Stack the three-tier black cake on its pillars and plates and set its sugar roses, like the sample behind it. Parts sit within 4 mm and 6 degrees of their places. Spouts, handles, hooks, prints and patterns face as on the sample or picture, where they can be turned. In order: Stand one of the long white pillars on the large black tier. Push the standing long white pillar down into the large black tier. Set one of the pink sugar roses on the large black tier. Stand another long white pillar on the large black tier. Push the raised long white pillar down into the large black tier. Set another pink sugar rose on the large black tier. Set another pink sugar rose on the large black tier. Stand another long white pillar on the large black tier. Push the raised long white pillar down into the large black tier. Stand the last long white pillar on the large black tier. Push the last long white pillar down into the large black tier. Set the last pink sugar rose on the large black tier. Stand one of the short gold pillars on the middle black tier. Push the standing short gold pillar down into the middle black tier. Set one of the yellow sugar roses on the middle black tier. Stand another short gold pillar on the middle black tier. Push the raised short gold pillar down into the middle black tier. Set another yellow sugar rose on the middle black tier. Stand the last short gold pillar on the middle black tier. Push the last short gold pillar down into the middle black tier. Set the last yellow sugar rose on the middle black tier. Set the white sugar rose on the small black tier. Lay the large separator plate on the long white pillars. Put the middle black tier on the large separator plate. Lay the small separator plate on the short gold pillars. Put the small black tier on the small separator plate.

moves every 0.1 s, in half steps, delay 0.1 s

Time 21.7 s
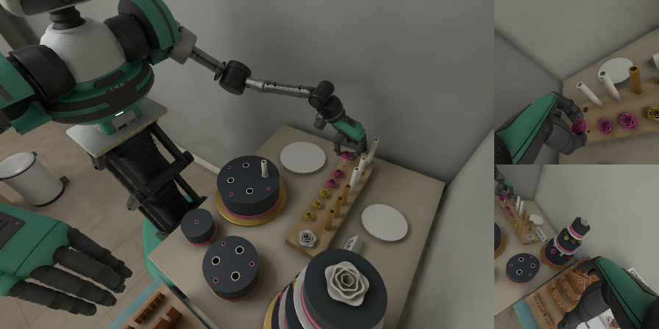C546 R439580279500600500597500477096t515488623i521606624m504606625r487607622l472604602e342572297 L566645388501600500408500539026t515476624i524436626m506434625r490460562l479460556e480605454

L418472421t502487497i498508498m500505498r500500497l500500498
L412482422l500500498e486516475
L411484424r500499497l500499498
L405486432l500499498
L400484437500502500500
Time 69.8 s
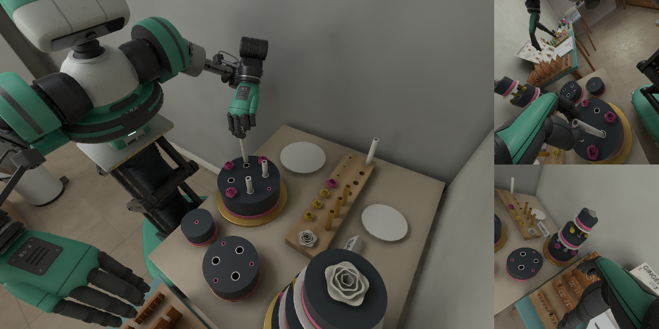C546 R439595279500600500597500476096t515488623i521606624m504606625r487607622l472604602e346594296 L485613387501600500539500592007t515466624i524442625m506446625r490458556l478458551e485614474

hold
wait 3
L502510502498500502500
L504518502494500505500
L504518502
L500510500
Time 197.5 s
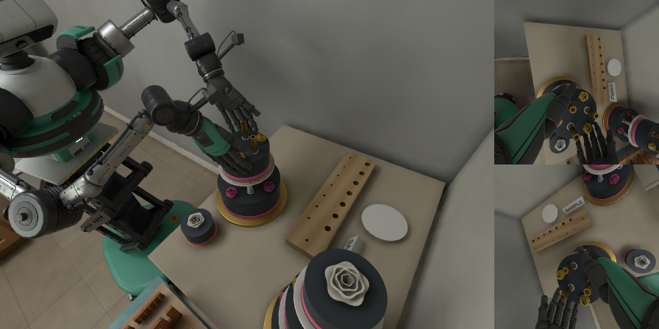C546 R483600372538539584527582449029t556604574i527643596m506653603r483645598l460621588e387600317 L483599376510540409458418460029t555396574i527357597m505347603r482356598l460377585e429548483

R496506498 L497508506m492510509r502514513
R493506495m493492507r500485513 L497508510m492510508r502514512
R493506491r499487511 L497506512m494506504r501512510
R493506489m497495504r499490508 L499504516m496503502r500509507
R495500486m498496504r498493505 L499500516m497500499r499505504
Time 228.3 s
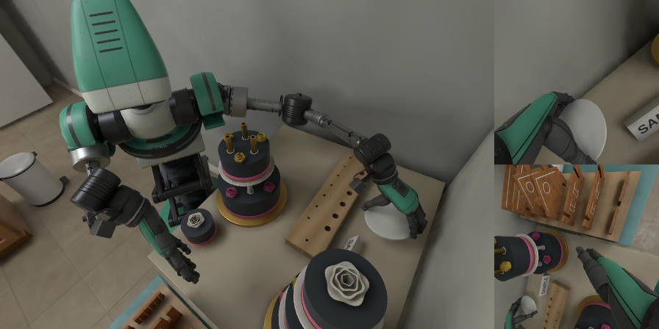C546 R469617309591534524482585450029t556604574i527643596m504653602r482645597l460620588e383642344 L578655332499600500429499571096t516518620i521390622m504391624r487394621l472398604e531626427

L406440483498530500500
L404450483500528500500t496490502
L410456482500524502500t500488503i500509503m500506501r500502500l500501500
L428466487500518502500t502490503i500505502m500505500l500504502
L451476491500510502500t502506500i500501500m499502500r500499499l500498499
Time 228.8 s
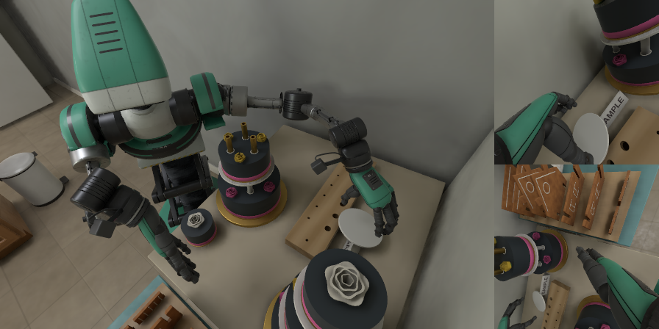C546 R469617309591534524482585450029t556604574i527643596m504653602r482645597l460620588e383643344 L555642328500600500448500586093t514507623i521400625m504397625r488398622l472399604e532623429

L476488496t501506500i500504500m500505500r500504500l500498499
Lt500505499m500505500l500498499
Lt500498501i500503500r500505500l500501500
Lt500496501i500504500m500505500r500504500
Lt500493501m500505500r500504500l501500500
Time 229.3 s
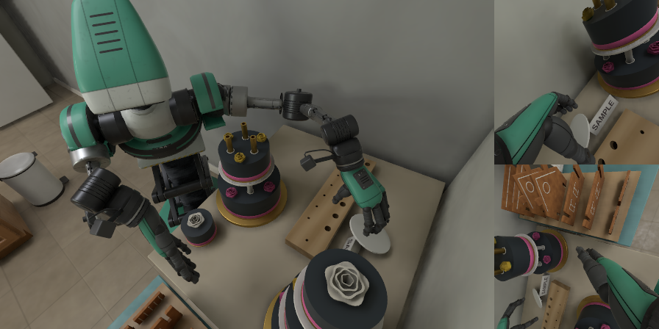C546 R469618309591534524482585450029t556604574i527643596m504653602r482645597l460620588e383643344 L551639328500600500451500587090t515509624i521405626m504404625r488403622l472399604e532623428

Lt500495500i500503500m500505500r500505500l500498499
Lt500497500i500504500m500505500r500504500
Lt500497500m500505500r500504500l499500500
Lt500496500i500503500m500505500r500505500
Li500503500m500505500
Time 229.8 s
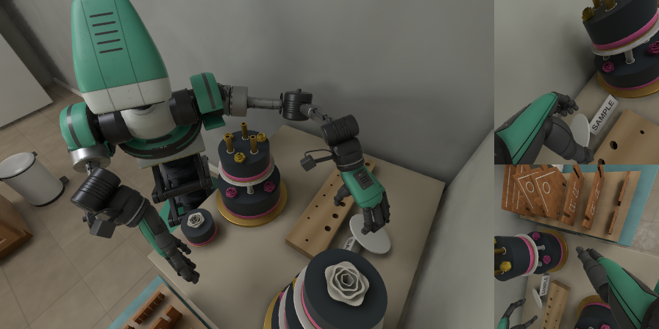C546 R469617309591534524482585450029t556604574i527643596m504653602r482645597l460620588e383643344 L551639328500600500451500587076t515502625i521411626m504412625r488409622l472397603e532623428

Lt500497500i500503500m500505500r500505500l501500500
Lt500497500i500504500m500505500r500505500
Lt500496500i500504500m500505500r500505500
Li500504500m500505500r500505500l500496498
Lt500497500i500504500m500505500r500505500
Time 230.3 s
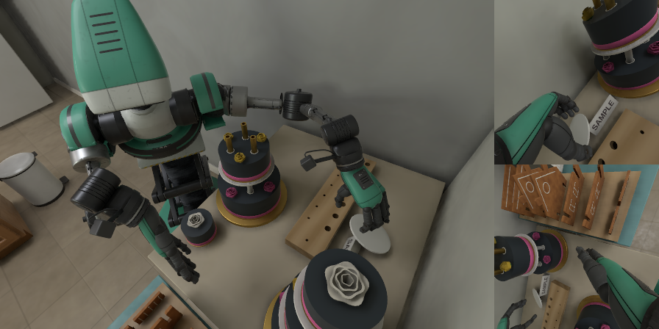C546 R469617309591534524482585450029t556604574i527643596m504653602r482645597l460620588e383643344 L551639328500600500451500587064t515497625i521416626m504419625r488417622l472397603e532623428

Lt500496500i500504500m500505500r500505500
Li500504500m500505500r500505500
Lt500496500i500505500m500505500r500505500
Lt500496500i500505500m500505500r500505500
Lt500496500i500506500m500505500r500505500
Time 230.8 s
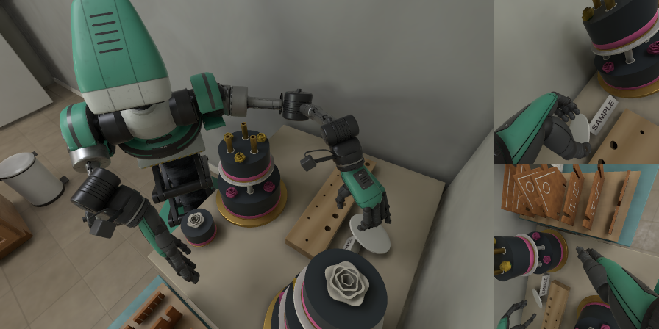C546 R469617309591534524482585450029t556604574i527643596m504653602r482645597l460620588e383643344 L551639328500600500451500587052t515492625i521423626m504427625r488424622l472394601e532623428

Lt500496500i500506500m500505500r500505500
Lt500496500i500506500m500505500r500505500
Lt500496500i500506500m500505500r500505500
Lt500496500i500506500m500505500r500505500
Lt500496500i500506500m500505500r500505500
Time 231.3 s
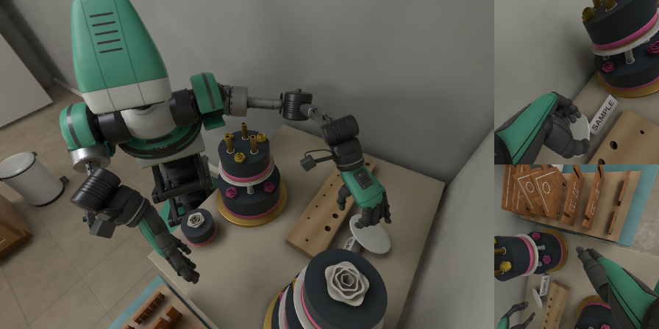C546 R469617309591534524482585450029t556604574i527643596m504653602r482645597l460620588e383643344 L551639328500600500451500587038t515486625i521432626m504435625r488432622l472394601e532623428

Lt500495500i500506500m500505500r500505500
Lt500495500i500506500m500505500r500505500
Lt500495500i500507500m500505500r500505500
Lt500495500i500507500m500505500r500505500
Lt500495500i500507500m500505500r500505500
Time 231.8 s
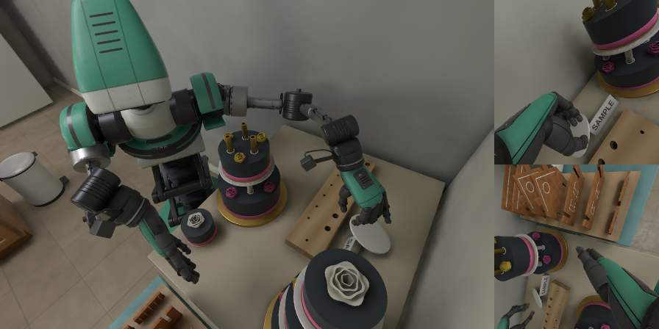C546 R469617309591534524482585450029t556604574i527643596m504653602r482645597l460620588e383643344 L551639328500600500451500587022t515479625i521441626m504442626r488440622l472394601e532623428

Lt500495500i500507500m500505500r500505500
Lt500494500m500505500r500506500
Lt500494500r500506500
Lt500494499
Lt500495500
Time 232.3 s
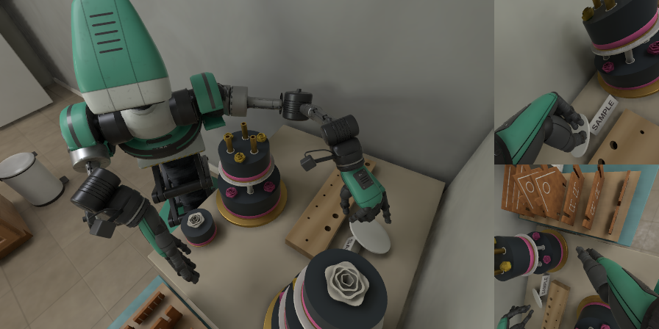C546 R469617309591534524482585450029t556604574i527643596m504653602r482645597l460620588e383643344 L551639328500600500451500587007t516471625i521449626m504449626r488448622l472394601e532623428

Lt499494500i500499500m499498500r500498500l499504503
Lt499501500i500488500m499486501r500492500l500536509
Lt500508500i500483500m500479502r500486500l500529508
Lt500514500i500479500m500478501r500483500l501518504
Lt500517500i500481500m500482499r500483500l501497499
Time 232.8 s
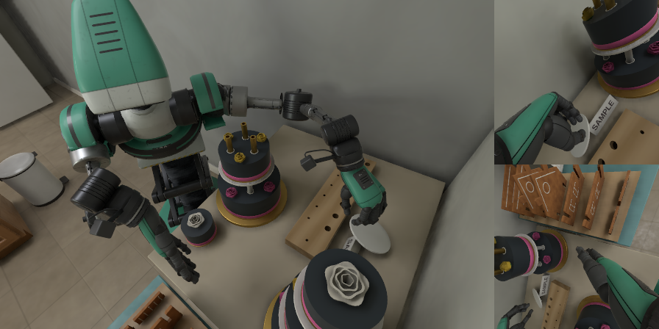C546 R469617309591534524482585450029t556604574i527643596m504653602r482645597l460620588e383643344 L551639328500600500451500587021t515471625i521437626m504434627r488439622l471423610e532623428

Lt500518500i500482500m500484498r500482500l501489500
Lt500518500i500483500m500489499r500479500l501489499
Lt501515500i500481500m500484500r500483500l501489498
Lt500515500i500481499m500484500r500482500l501490496
Lt500518498i500482498m500483500r500483499l500487494
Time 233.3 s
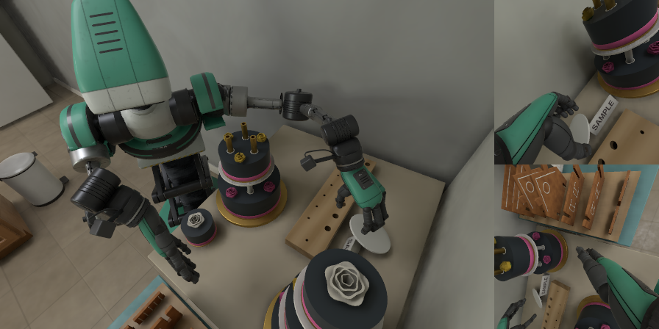C546 R469617309591534524482585450029t556604574i527643596m504653602r482645597l460620588e383643344 L551639328500600500451500587073t515497625i521407626m504410626r488410622l473410609e532623428

Lt500520494i500485495m500482496r500485497l499482490
L504504502500500502500t500504499i500499500m500497499r500496499l499495498
L518514502499502508500t500502499i500499500m500496499r500495500l499495497
L532528503497504514500t500505498i500495498m500494498r500491497l500496497
L545538504496504522500t500511494i500487492m500486493r500485493l500491493
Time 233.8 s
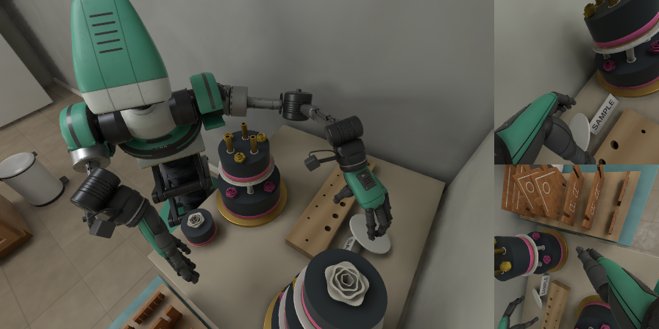C546 R469617309591534524482585450029t556604574i527643596m504653602r482645597l460620588e383643344 L553641328496600500451498587096t515512623i521393624m504394624r488394621l472396602e532623428

L549544506495506529500t501517491i500488492m500487492r500484490l499487490
L551544505495506531500t498513492i500487490m500489492
L551544505495506531500t499508494m500492494r500493495l499492492
L549542506495506529500t500503497
L543540504496506524500t501501499
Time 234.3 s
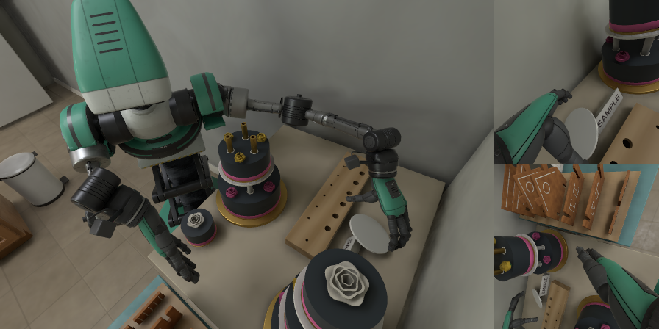C546 R469617309591534524482585450029t556604574i527643596m504653602r482645597l460620588e383643344 L565652329471596497458490590096t514531612i521376613m504376614r488375610l471381591e531626425

L534532503498504518500
L524522502497502510500
hold
hold
L500498502
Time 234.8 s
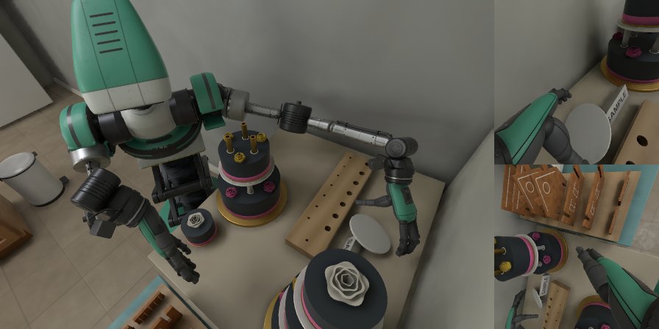C546 R469618309591534524482585450029t556604574i527643596m504653602r482645597l460620588e383643344 L571658329459591496462488592096t515531612i521376612m504375613r488375610l471382591e529627416

hold
hold
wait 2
L492512499502500502500t500495503i500506504m500505504r500506504l500505505
L486526497
L484534497t500495503i500505504m500505504r500506504l500505505
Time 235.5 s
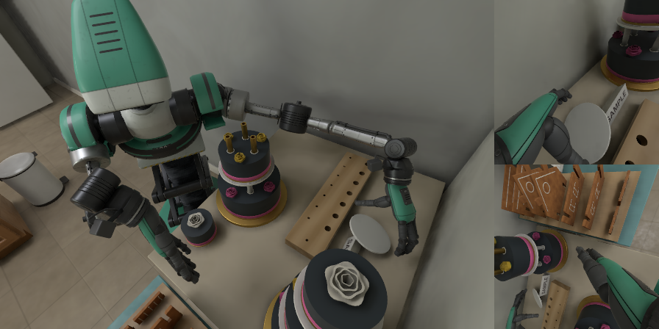C546 R469617309591534524482585450029t556604574i527643596m504653602r482645597l460620588e383643344 L570660329459591497462487592096t515529613i521378614m504377615r488377612l472384594e529627416

L488528499i500504503m500505503r500505504l500505504
L492514501i500504503m500505504r500505503l500505504
L496504500t500498501i500505504m500505504r500505503
Lt500497502i500505503m500505503r500505503l500505503
Lt500496502i500506503m500506503r500504503l501507505
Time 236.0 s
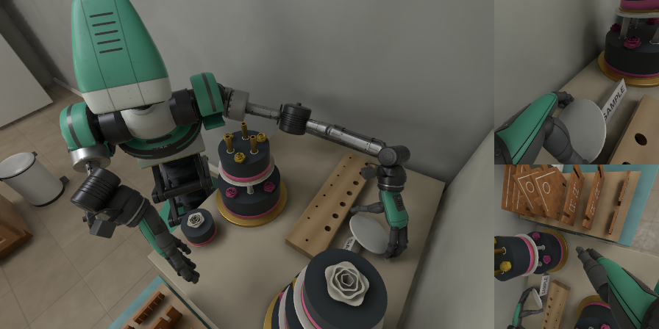C546 R469617309591534524482585450029t556604574i527643596m504653602r482645597l460620588e383643344 L568665328459591497462486592096t515524616i521385619m504385621r488385617l471391599e529630419

Lt500495503i501507504m500506503r500504503
Lt500496503m500505503r500505503l500502502
L498498500t500499501i500501501m500505503r500506502
Lt500497501i500504501m500500499r500506501
Lt500491502i499506501m500500499
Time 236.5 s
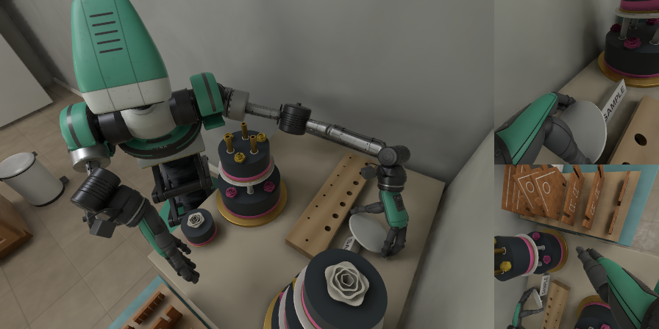C546 R469617309591534524482585450029t556604574i527643596m504653602r482645597l460620588e383643344 L567664328459591497462486592096t515521619i521390623m504391625r488393621l472398604e529630419

Lt500486504i500508502m500502499r500501500
Lr500502501
L500498500t499488503m500504501r500503501
L500488500t498489503r500504501
L500476498
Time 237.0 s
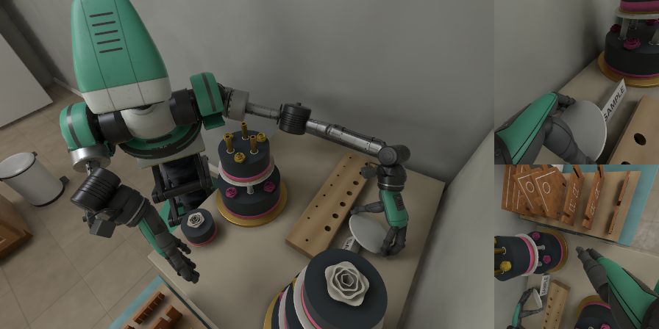C546 R469617309591534524482585450029t556604574i527643596m504653602r482645597l460620588e383643344 L567664329459591497462486592096t516518620i521391623m504390623r487394621l472399604e529630419

L498466498499500494500
L498466500501500488500t500488503i499507502m501506502l500499500
L496470502502500480500t501492502i500502501m500504502r500501500l500501501
L496474500502500476500t500507500i500495499m500499501l500502501
L496484500502500482500t500507500i500496498m500503500r500504500l500503501
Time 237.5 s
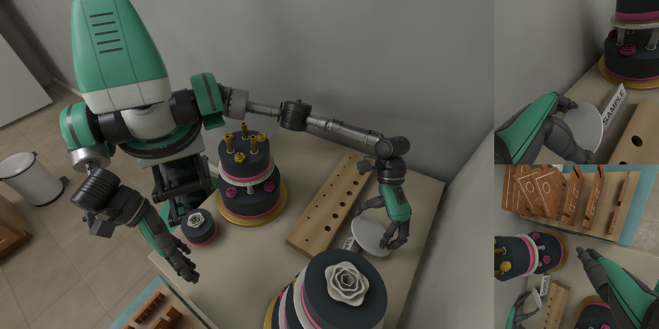C546 R469617309591534524482585450029t556604574i527643596m504653602r482645597l460620588e383643344 L567657328469595497461490591089t515504624i521404627m504397626r488398622l472399604e530628420

Lt500505500m500504500l500504502
Lt500494501i500500499r500504500l500505502
Lt500496501m500505500r500504500l500505502
Lt500497501m500504500r500504500
Lt500495500m500504500r500504500l500504501
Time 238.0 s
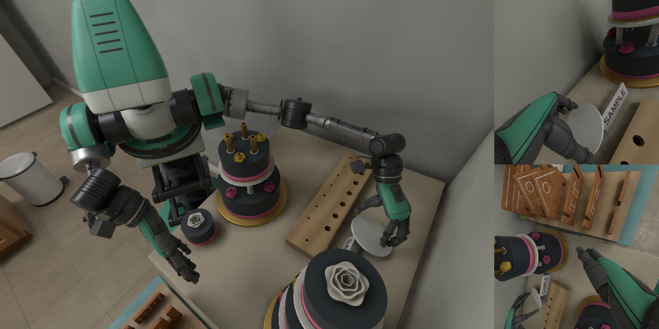C546 R469618309591534524482585450029t556604574i527643596m504653602r482645597l460620588e383643344 L567656329474597498460491591089t515507624i520405627m504402625r488404622l472407608e530628423

Lm500505500r500504500l500508501
Lt500496500i501491498m500505500r500504500
Lt500497500m500505500r500504500l500506500
Lt500496500m500505500r500504500l500505500
Li500496499m500505500r500504500l500505500
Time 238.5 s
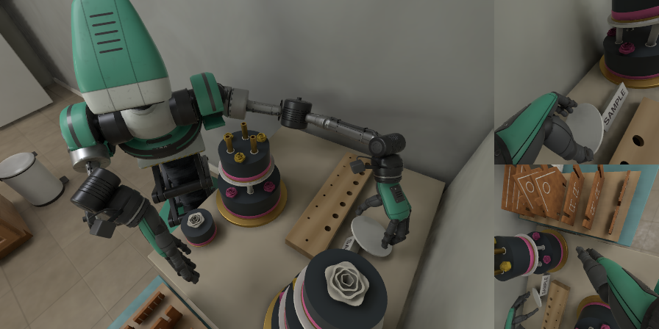C546 R469617309591534524482585450029t556604574i527643596m504653602r482645597l460620588e383643344 L567656329474596498460491591082t515501625i521399626m504409625r488410622l473417609e530628423

Lt500496500m500505500r500504500l500506500
Lt500496500m500505500r500505500l500505500
Lt500496500m500505500r500505500l500505500
Lt500496500m500505500r500505500l500505500
Lt500496500m500505500r500505500l500505500
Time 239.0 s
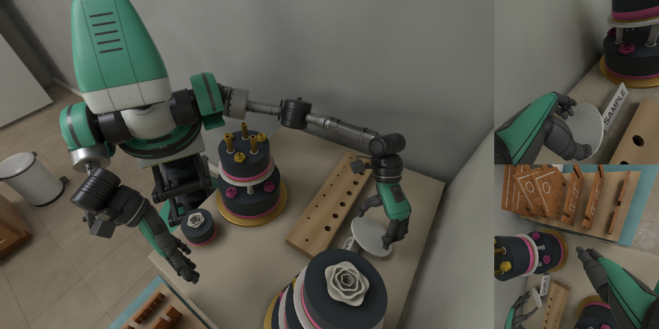C546 R469617309591534524482585450029t556604574i527643596m504653602r482645597l460620588e383643344 L567656329474596498460491591073t515495625i521396625m504416626r488417622l472425609e530628423

Lt500496500m500505500r500505500l500505500
Lt500496500m500505500r500505500l500505500
Lt500496500m500505500r500505500l500505500
Lt500496500m500505500r500505500l500505500
Lt500496500m500505500r500505500l500505500
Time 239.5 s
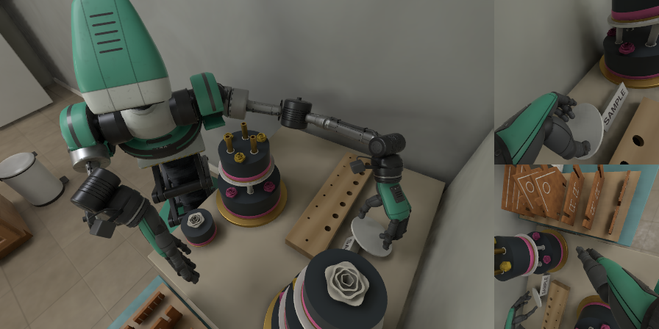C546 R469617309591534524482585450029t556604574i527643596m504653602r482645597l460620588e383643344 L567656329474596498460491591064t515489625i521396625m504424626r488424622l472433609e530628423

Lt500496500m500505500r500506500l500505500
Lt500496500m500505500r500506500l500505500
Lt500496500m500505500r500506500l500505500
Lt500495500m500506500r500506500l500505500
Lt500495500m500506500r500506500l500505500
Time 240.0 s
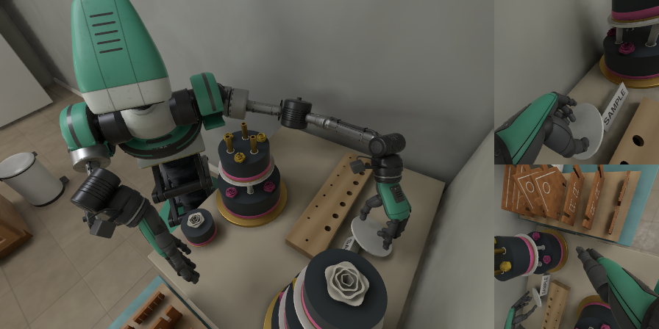C546 R469617309591534524482585450029t556604574i527643596m504653602r482645597l460620588e383643344 L567656329474596498460491591054t515483625i521396625m504432626r488433622l472441609e530628423

Lt500495500m500506500r500506500l501505500
Lt500495500m500506500r500506500
Lt500495500m500506500r500506500
Lt500495500m500506500r500506500l500501500
Lt500495500m500506500r500506500
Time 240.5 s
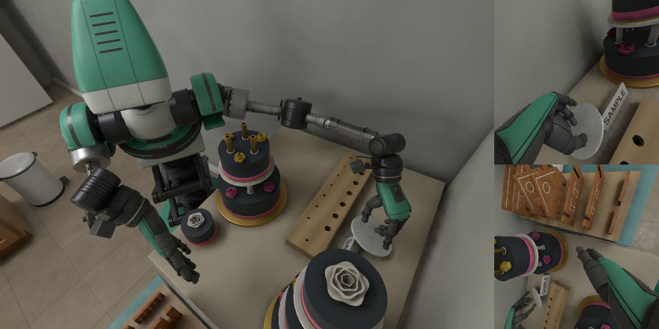C546 R469617309591534524482585450029t556604574i527643596m504653602r482645597l460620588e383643344 L567656329474596498460491591042t515476625i521396625m504441626r488442622l473447609e530628423

Lt500495500m500506500r500506500
Lt500494500m500506500
Lt500495500
Lt500495500
Lt500495500
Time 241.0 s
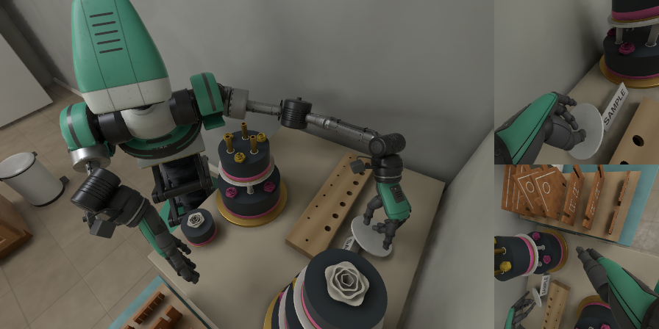C546 R469617309591534524482585450029t556604574i527643596m504653602r482645597l460620588e383643344 L567656329474596498460491591030t515468625i521396625m504449626r488449622l472447609e530628423

Lt500495500
Lt500495500
Lt500495500
Lt499495500
Lr500497500l500498500
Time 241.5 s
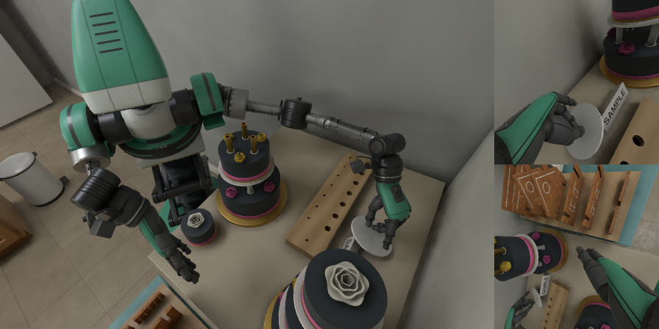C546 R469617309591534524482585450029t556604574i527643596m504653602r482645597l460620588e383643344 L567656329474596498460491591023t516461625i521396625m504450626r488449622l472447609e530628423

Lt500494498i500504501m500501499r500481500l500481500
Lt500498499i500501500m500500499r499486500l499486500
Lt500498500i500505500r500505499l500505500
Li500504500r500506499l501506500
Lt500499500i500505500r501506499l501506499
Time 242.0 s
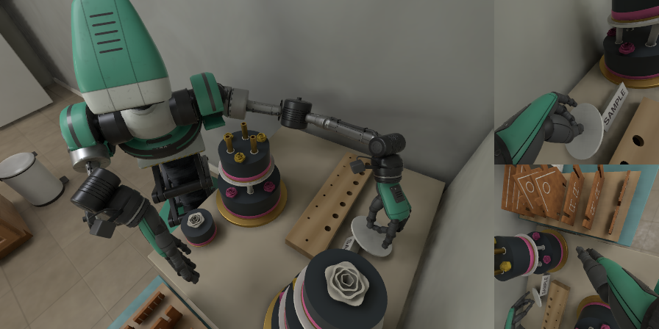C546 R469617309591534524482585450029t556604574i527643596m504653602r482645597l460620588e383643344 L567656329474596498460491591018t515458625i521401625m504449625r487441622l471440610e530628423

Li500505500r500505500l501505499
Li500504500r500504500
Li500504500m500501500r500505500
Li500504500
Li500504500
Li500504500
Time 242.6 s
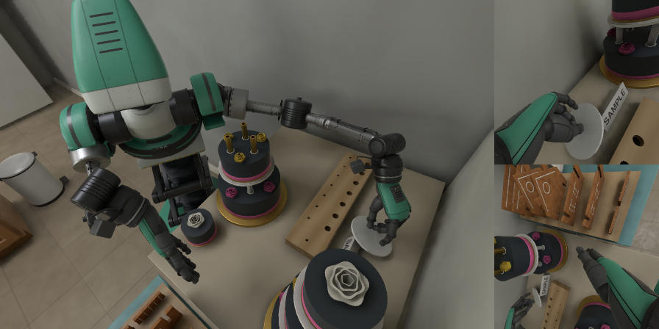C546 R469617309591534524482585450029t556604574i527643596m504653602r482645597l460620588e383643344 L567656329474596498460491591013t515457624i521409626m504449626r488449622l472447609e530628423

Li500504500
Li500504500
Li500505500
Li500505500
Li500505500
Li500505500
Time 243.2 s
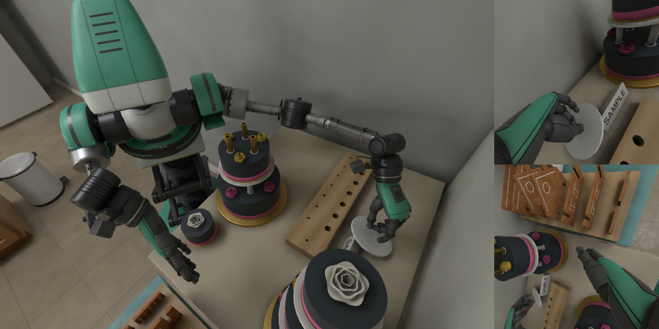C546 R469617309591534524482585450029t556604574i527643596m504653602r482645597l460620588e383643344 L567656329474596498460491591009t515457624i521417625m504449626r488449621l472447609e530628423

Li500505500
Li500505500
Li500505500
Li500505500
Li500505500
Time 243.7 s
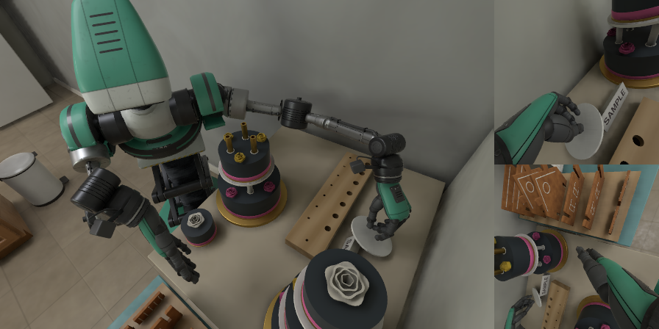C546 R469617309591534524482585450029t556604574i527643596m504653602r482645597l460620588e383643344 L567656329474596498460491591005t515457624i521425626m504449626r488449621l472447609e530628423

Lt500508500i500512500m500489500r500487501l500488500
Lt500514500i500505500m500481502r500481501l499485500
Lt500519500i500496499m500480500r500477501l500480500
Lt500521500i500488500m500482500r500482499l500486501
Lt500522500i500483500m500483499r500488499l500481500
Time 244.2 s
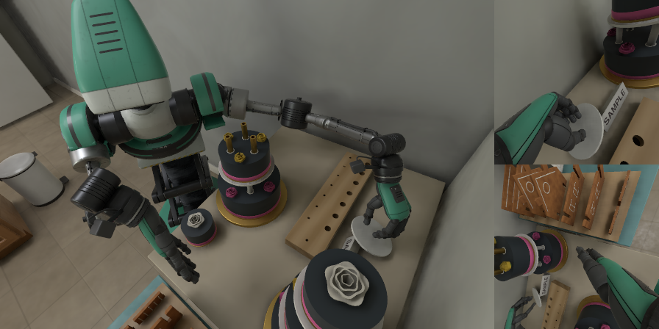C546 R469617309591534524482585450029t556604574i527643596m504653602r482645597l460620588e383643344 L567656329474596498460491591027t515472625i521430625m504431626r488428623l472429609e530628423

Lt500521500i500482500m500481499r500486499l500481499
Lt500518500i500483500m500486500r500486500l500481496
Lt500517500i500482500m500484500r500482500l501485495
Lt500519498i500489500m500483499r500483500l501489495
Lt500519495i500483495m500483498r500482497l500483490
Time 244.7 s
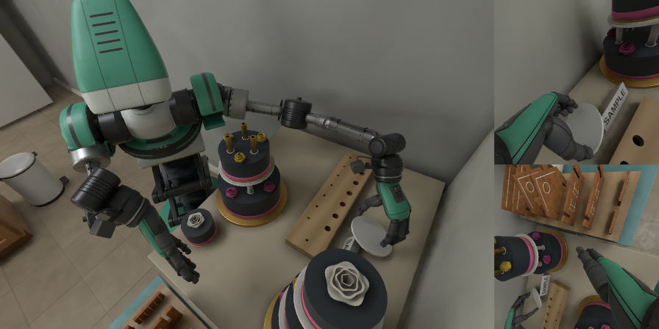C546 R469617309591534524482585450029t556604574i527643596m504653602r482645597l460620588e383643344 L567656329474596498460491591084t515502625i521401626m504405626r487405622l472404606e530628423

Lt500503500i500498500m500496500r500496500l500497499
L500500500500502502500t500502500i500496499m500497500r500496500l500497498
L500500498498504504500t500505497i500495497m500493497r500493497l500496497
L500500498499508506500t500511494i500485492m500487493r500489495l500490493
L502502498499510506500t501515491i500483489m500484490r500488492l499487490
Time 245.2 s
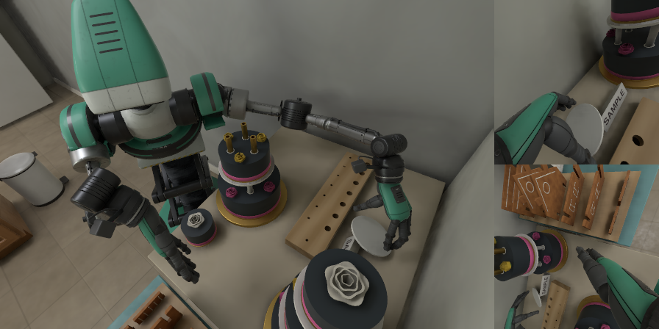C546 R469617309591534524482585450029t556604574i527643596m504653602r482645597l460620588e383643344 L567656328472596498462491592096t515517621i521393624m504390623r487390620l472392600e530628422

L502502498499510508500t500513492i500485490m500489492r500487491
L502502498497510510500t499509494i500491492m500492494r500491494
L502502498497512510500t499504497i500496496r500494496l499496496
L502502498497512508500l499496496
L502500498499510506500
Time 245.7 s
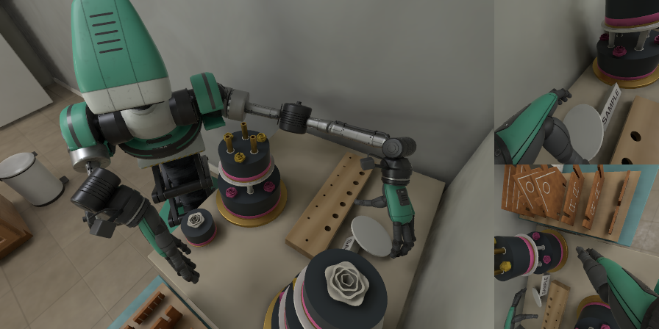C546 R469617309591534524482585450029t556604574i527643596m504653602r482645597l460620588e383643344 L568657328464593500472490596096t515531612i521375612m504375613r487375610l471381591e528627416

L502500498499506506500
L500502498500504504500
L500500498500504502500
hold
L500502500
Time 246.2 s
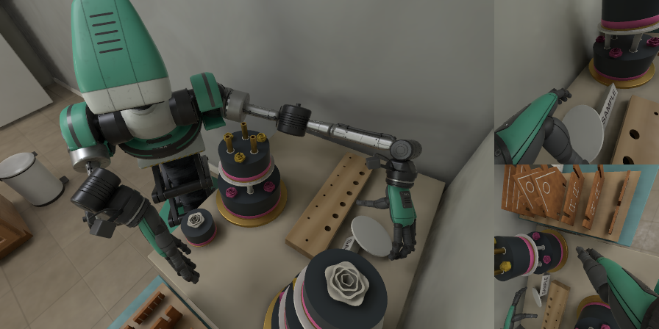C546 R469617309591534524482585450029t556604574i527643596m504653602r482645597l460620588e383643344 L568657327461592501478489597096t515531612i521375612m504375613r487375610l470379588e527625410

L500514502
L500524502
L500528502
L500528502
L500526502
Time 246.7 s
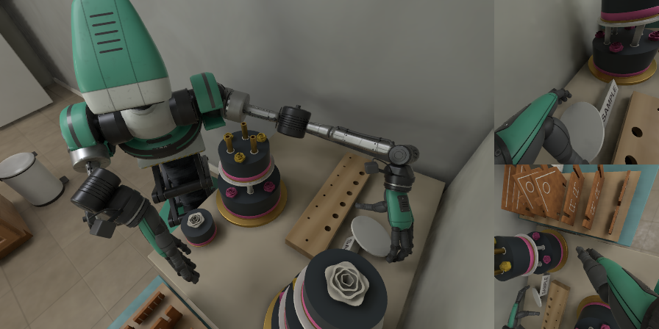C546 R469618309591534524482585450029t556604574i527643596m504653602r482645597l460620588e383643344 L568662327461592501478489597096t515531612i521375612m504375613r487375610l470379588e526627410

L500522502
hold
hold
hold
Lt500495503i500506504m500504504r500505504l501504504
L500500500m500505504l501505505
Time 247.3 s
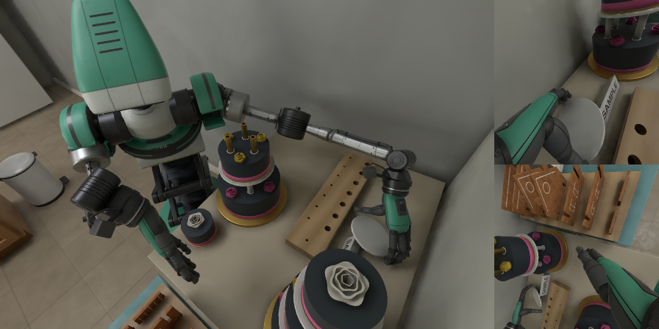C546 R469617309591534524482585450029t556604574i527643596m504653602r482645597l460620588e383643344 L568665327461592501478489597096t515531612i521375612m504375613r487375610l470379588e526629411

Li500506504m500505504r500505504
Lt500498501i500504503m500506504r500505504l501504504
Li500504503m500505504r500505504l501504504
Lt500499501i500504503m500505504r500506504l500505504
Lt500497502i500505503m500505503r500507504l500505504
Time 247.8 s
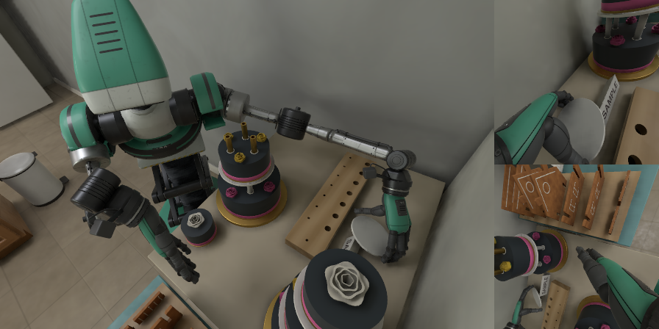C546 R469617309591534524482585450029t556604574i527643596m504653602r482645597l460620588e383643344 L568666327461592501478489597096t515526615i521384618m504384620r487383616l472387596e526629411

Lt500496502i500505503m500506503r500507503l500504503
Lt500495503i500505503m500506503r500506503l500505503
Lt500495503i500504503m500505503r500505502l500504503
Lt500501500m500501500r500505502l500504503
Lt500496501i500502500m500501499r500503501l500503502
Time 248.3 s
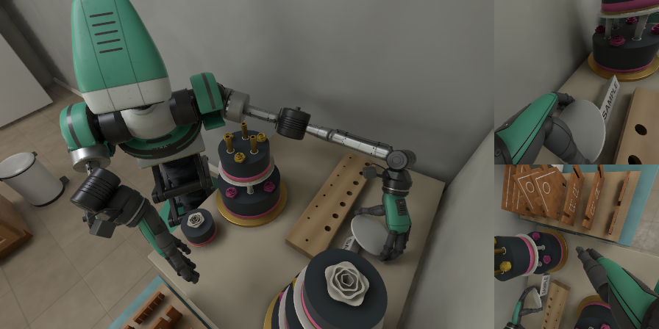C546 R469617309591534524482585450029t556604574i527643596m504653602r482645597l460620588e383643344 L568665327461592501478490597096t515522618i521389622m504390624r488392621l472393601e526629411

Lt500490503i500505501m500503500r499500500
Lt500485505i500506502m500504501
Lt500488504i500507502m500506501
Lt499491502i500509503r500501500
Li500510503m501508501
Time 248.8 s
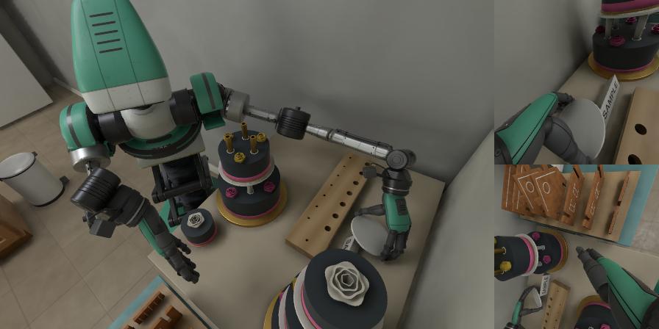C546 R469617309591534524482585450029t556604574i527643596m504653602r482645597l460620588e383643344 L568665327461592501478490597096t516518620i521388621m504388623r487391621l472396602e526629411

Lt497493501
hold
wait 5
L500496500
L500494500t496493501i499510503m501508502r501501500
L498490500
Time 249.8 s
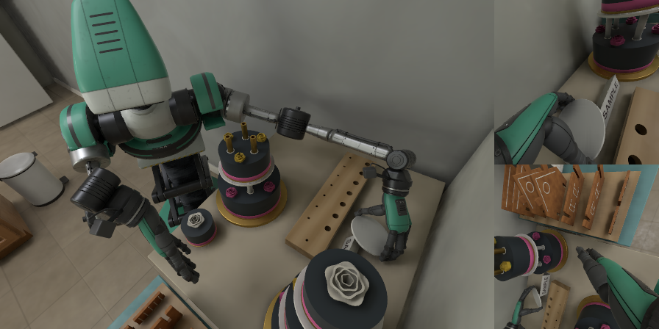C546 R469617309591534524482585450029t556604574i527643596m504653602r482645597l460620588e383643344 L568665327461592501478489597096t516518620i521388621m504388623r487391620l472396602e526629411

L498486500
L500484500
L500486500t499493502r500501500
L500490500
L500492502
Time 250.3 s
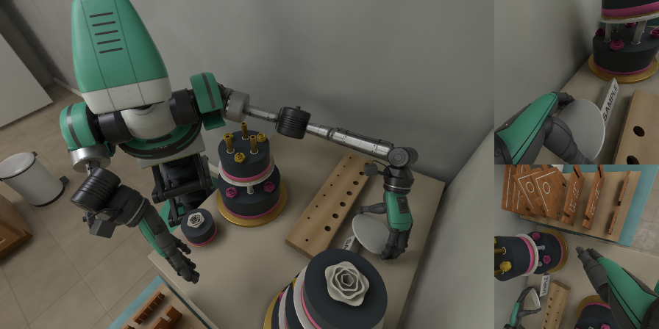C546 R469617309591534524482585450029t556604574i527643596m504653602r482645597l460620588e383643344 L568663327461592501478489597096t514518619i521389621m504389623r488391620l472396602e526628410

Lt500493502r500500501
hold
hold
Lt500494501r500502501
hold
